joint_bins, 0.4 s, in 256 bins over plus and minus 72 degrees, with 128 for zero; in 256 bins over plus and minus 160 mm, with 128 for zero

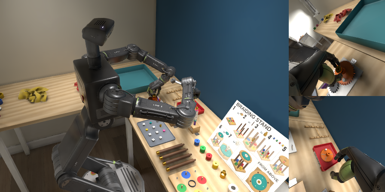R joints 76 33 -81 90 60 -58 30, 575 -77 137, 0 0 -100, 86 51 0, 40, tips 15 19 124, 23 74 126, 6 75 125, -10 40 66, -22 39 60. L joints 87 20 -111 69 -71 103 22, 456 180 68, 0 1 -100, 90 -43 0, 26, tips 15 -26 124, 24 -67 125, 6 -67 125, -10 -40 64, -22 -40 57. Torso joints 418. Base. Camera -183 -1013 983, 35 75 -57, 90 -43 -1

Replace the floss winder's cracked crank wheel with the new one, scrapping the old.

128 128 128 128 128 128 128 108 128 128 128 128 128 128 128 128 128 128 128 128 128 128 128 122 147 139 129 153 104 191 71 128 128 128 128 128 128 128 128 128 128 128 130 128 128 129 127 128 128 128
